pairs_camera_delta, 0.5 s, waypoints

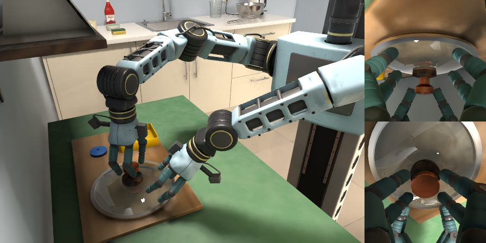R -131 109 681, 2 87 49, 24 -48 85, 36, tips 19 -27 131, 19 26 131, -19 26 131, -19 -26 131. L -50 151 679, -61 60 52, -26 47 -84, 70, tips 19 43 131, 19 -43 131, -19 -43 131, -19 43 131. Base. Camera 512, -2 -88 -48

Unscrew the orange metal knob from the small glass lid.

R: position x=+0 y=+2 z=+2 grip=+1 thumb thumb_x=+0 thumb_y=+0 thumb_z=+0 index index_x=+0 index_y=+0 index_z=+0 middle middle_x=+0 middle_y=+0 middle_z=+0 ring ring_x=+0 ring_y=+0 ring_z=+0 | L: position x=+2 y=+1 z=+0 grip=+1 thumb thumb_x=+0 thumb_y=+0 thumb_z=+0 index index_x=+0 index_y=+0 index_z=+0 middle middle_x=+0 middle_y=+0 middle_z=+0 ring ring_x=+0 ring_y=+1 ring_z=+0 | base forward=+0 left=+0 turn_left=+0.0
